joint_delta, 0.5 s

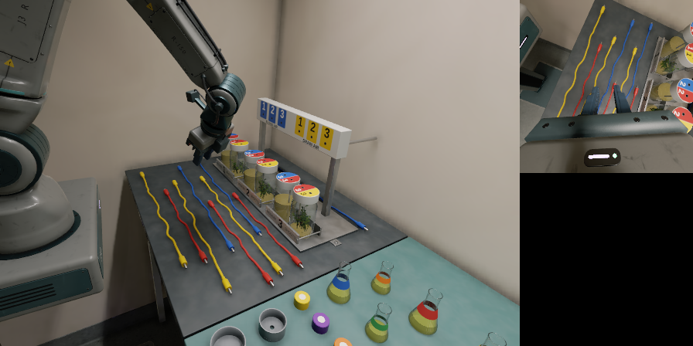R joints 1 17 -5 125 42 55 24, 431 86 195, -9 54 -83, 88 44 19, 26. Torso joints 596. Base. Camera 231 -598 495, 44 79 -43, 89 -46 6

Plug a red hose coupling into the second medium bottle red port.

R566688532492709441426500
